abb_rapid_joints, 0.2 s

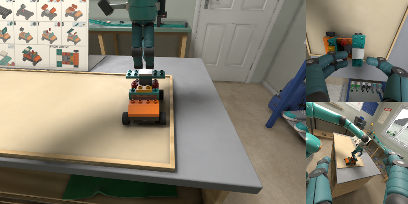R joints 11 56 52 139 124 -74 53, 290 -242 407, 45 86 -23, 84 -33 43, 126, tips 0 -75 146, 12 74 147, -12 74 147. L joints 94 36 -76 78 -91 84 66, 529 55 110, 1 -1 -100, 100 8 1, 39, tips 0 29 129, 12 -27 131, -12 -27 131. Torso joints 472. Base. Head 5 35. Camera 195 8 240, 81 7 -58, 9 -100 0
T_ROB_R: MoveAbsJ [10.7,56.2,52.5,138.5,123.7,-73.7,52.5], vmax, fine, tool0;
T_ROB_R: g_MoveTo 126.1;
T_ROB_R: Set_thumb [0.0,-74.9,145.6];
T_ROB_R: Set_index [11.5,73.6,146.7];
T_ROB_R: Set_middle [-11.5,73.6,146.7];
T_ROB_L: MoveAbsJ [93.6,36.0,-76.4,77.8,-91.2,84.0,65.7], vmax, fine, tool0;
T_ROB_L: g_MoveTo 38.6;
T_ROB_L: Set_thumb [0.0,28.6,129.5];
T_ROB_L: Set_index [11.5,-27.1,130.5];
T_ROB_L: Set_middle [-11.5,-27.2,130.8];
Set_torso [472.1];
Set_base [0.0,0.0,0.0];
Set_head [5.1,35.5];

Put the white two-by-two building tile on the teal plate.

T_ROB_R: MoveAbsJ [10.7,56.2,52.4,138.6,123.6,-73.6,52.6], vmax, fine, tool0;
T_ROB_L: MoveAbsJ [96.1,43.9,-74.0,89.9,-94.3,82.1,72.4], vmax, fine, tool0;
T_ROB_L: g_MoveTo 48.3;
T_ROB_L: Set_thumb [0.0,34.6,132.0];
T_ROB_L: Set_index [11.5,-35.6,135.5];
T_ROB_L: Set_middle [-11.5,-35.6,135.7];
Set_base [0.1,0.1,0.0];
